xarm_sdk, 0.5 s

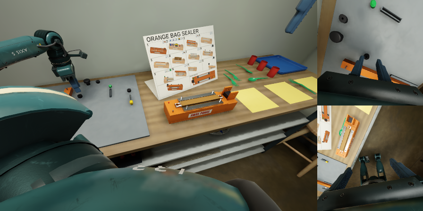R 411 -65 384, 0 0 -100, 0 -100 0, 110. L 259 632 78, -1 0 -100, -45 -89 0, 36. Base. Head 34 46. Camera 96 46 432, 57 39 -72, 57 -82 0
right.set_servo_cartesian([411.4, -65.3, 384.2, -180.0, 0.0, 0.0])
right.set_gripper_position(850)
left.set_servo_cartesian([258.9, 631.8, 78.0, 179.8, 0.3, -26.8])
left.set_gripper_position(277)
base.move(0.0, 0.0, 0.0)
head.move(34.4, 45.8)

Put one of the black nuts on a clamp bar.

right.set_servo_cartesian([411.5, -65.3, 384.3, -180.0, 0.0, 0.0])
left.set_servo_cartesian([252.9, 646.6, 75.8, 180.1, 0.6, -26.4])
base.move(0.1, -0.1, 0.0)
